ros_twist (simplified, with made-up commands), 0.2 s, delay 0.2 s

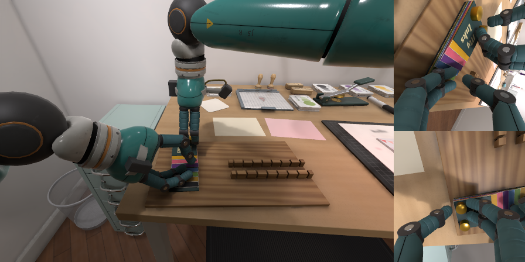R 526 5 46, 1 0 -100, -99 11 -1, 21, tips 0 -20 145, 12 19 146, -12 18 147. L 425 16 43, 39 -66 -64, 42 -50 76, 8, tips 0 13 145, 12 -12 147, -12 -12 147. Base. Head -1 35. Camera 195 -2 287, 82 -1 -57, -2 -100 0

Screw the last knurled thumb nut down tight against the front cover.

right_twist: {linear: {x: -0.001, y: 0.005, z: -0.003}, angular: {x: 0.00, y: 0.00, z: 1.91}}
right_gripper: {position: 0.012}
right_thumb: {thumb_x: 0.000, thumb_y: 0.010, thumb_z: 0.000}
right_index: {index_x: 0.000, index_y: -0.010, index_z: 0.000}
right_middle: {middle_x: 0.000, middle_y: -0.013, middle_z: 0.000}
left_twist: {linear: {x: 0.000, y: 0.000, z: 0.000}, angular: {x: 0.00, y: 0.00, z: 0.00}}
left_gripper: {position: 0.011}
left_thumb: {thumb_x: 0.000, thumb_y: 0.000, thumb_z: 0.000}
left_index: {index_x: 0.000, index_y: 0.000, index_z: 0.000}
left_middle: {middle_x: 0.000, middle_y: 0.000, middle_z: 0.000}
cmd_vel: {linear: {x: 0.000, y: 0.000}, angular: {z: 0.00}}
head: {pan: 0.00, tilt: 0.00}
